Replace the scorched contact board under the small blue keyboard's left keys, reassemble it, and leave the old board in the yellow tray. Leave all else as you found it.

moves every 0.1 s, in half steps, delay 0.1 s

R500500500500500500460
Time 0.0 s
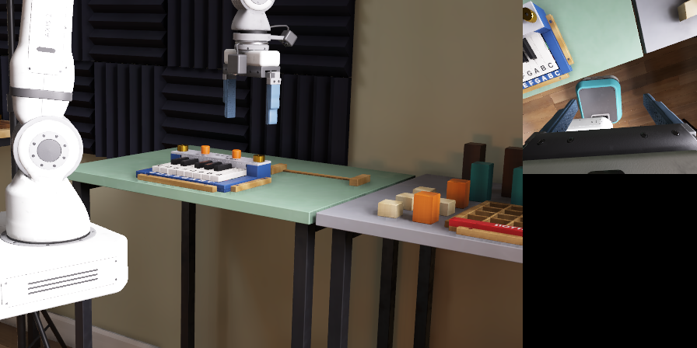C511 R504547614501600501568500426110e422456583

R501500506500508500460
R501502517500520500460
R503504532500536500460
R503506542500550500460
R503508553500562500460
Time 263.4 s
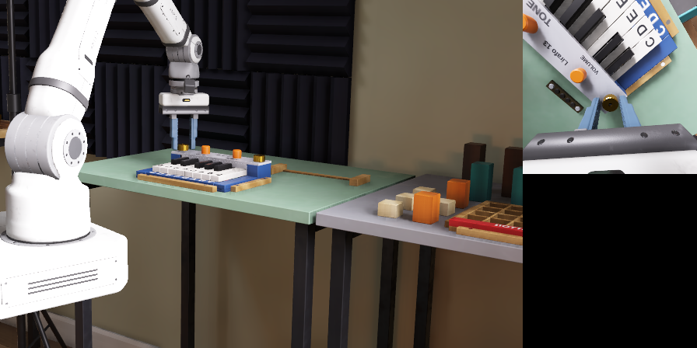C511 R461576704500600500410500456032e434470629

R502500499500378500500
R500500500500380500500
R500500500501380502500
R500500500501380502500
R500500500500380500500
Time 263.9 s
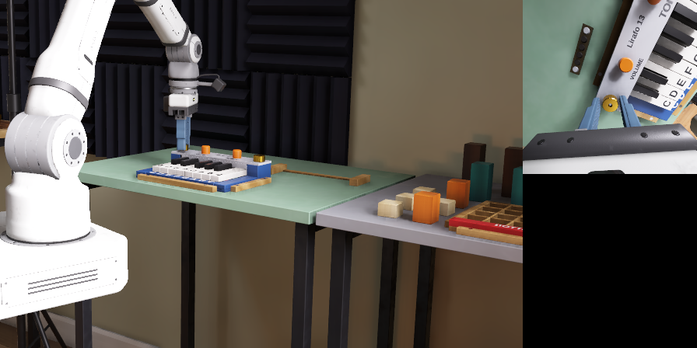C511 R461575704500600500501500400032e434470628

R500498500500378500500
R500498500498378501500
R500500500498380501500
R500500500500380500500
R500500500501380502500
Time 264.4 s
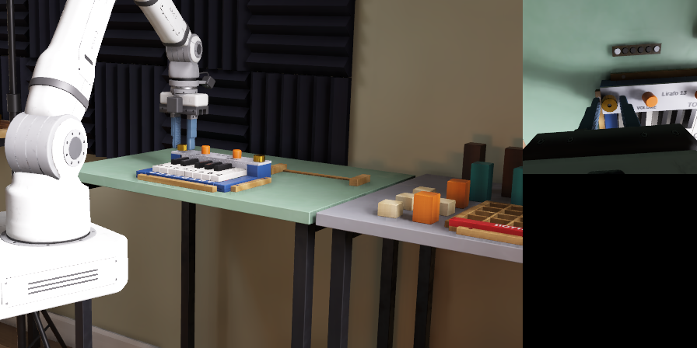C511 R461575704500600500590500457032e434470629

R499500498501380502500
R500500500500378500500
R500498500500378500500
R500498500500380500500
R500500500500380500500
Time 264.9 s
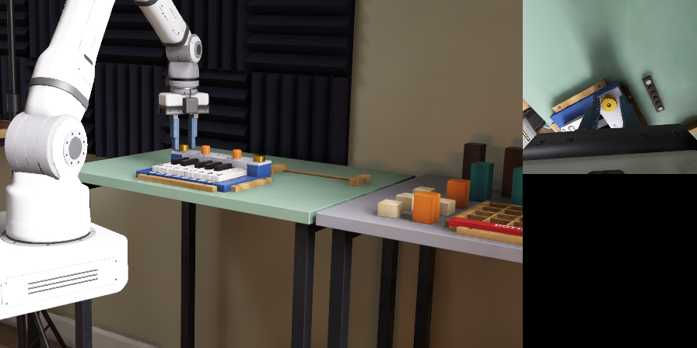C511 R461575704500600500577500563032e434470628

R500500500500380500500
R500500500501378502500
R500500500501378502500
R499500498500380500500
R499500498500380500500
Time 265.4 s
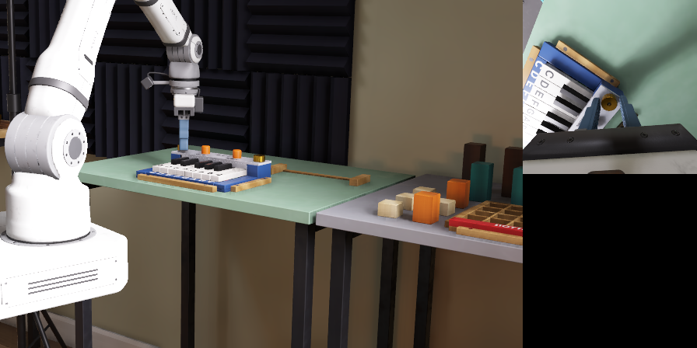C511 R461575704500600501477499597032e434470628

R500500500500388500500
R500500500500430500500
R500498500500474500500
R500498500
hold
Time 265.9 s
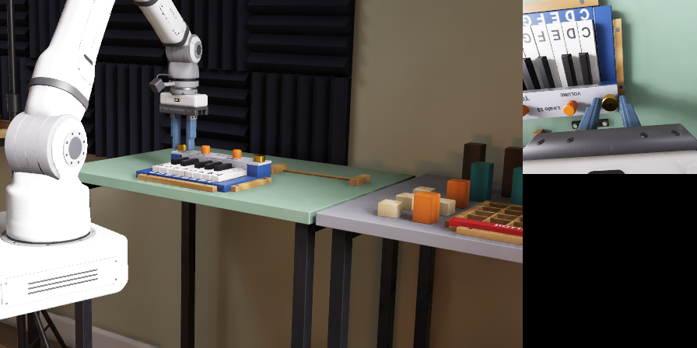C511 R461575704500600500416500554032e434469628

R500500500500508500488
R500500500500550500500
R500500500500594500500
R500500500500616500500
R500500500500620500500
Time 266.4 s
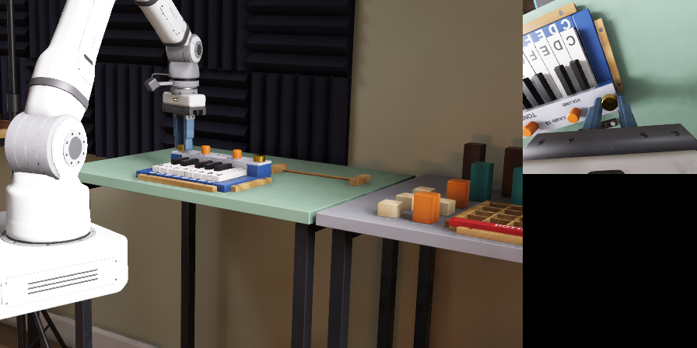C511 R461575704500600500432500573025e434470628

R500500500499622498500
R500500500499622498495
R500500500500620500500
R499500503500620500500
R499500503500622500500
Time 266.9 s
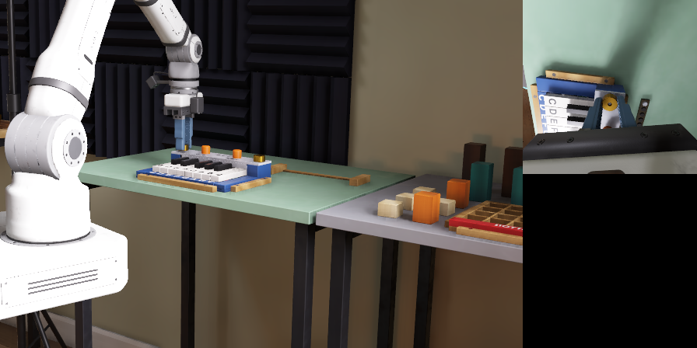C511 R461575704500600500546500589024e434469628

R501500502499622498500
R501500502501620497500
R502500504501620497500
R502500504502620499500
R502500504502622499500
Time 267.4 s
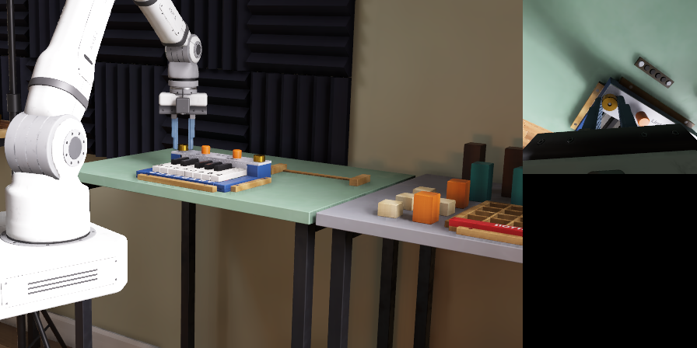C511 R461575704500600500600500497024e434470628

R503500501499622498500
R503500501499620498500
R503500501499620498500
R503500501499622498500
R503500501499622498500
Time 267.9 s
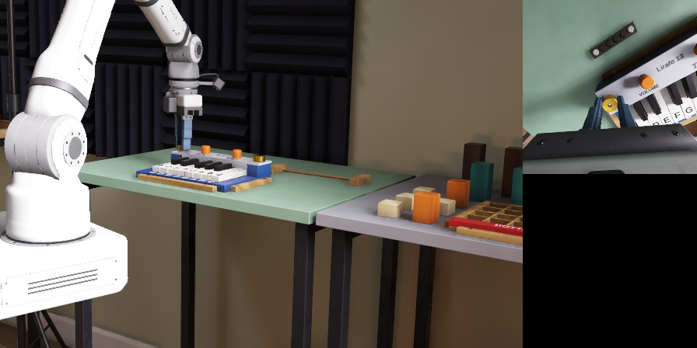C511 R461576704500600500541500409023e434470629

R501500502499620498500
R501500502499620498500
R501500502499622498500
R501500502499622498500
R501500502501620497500
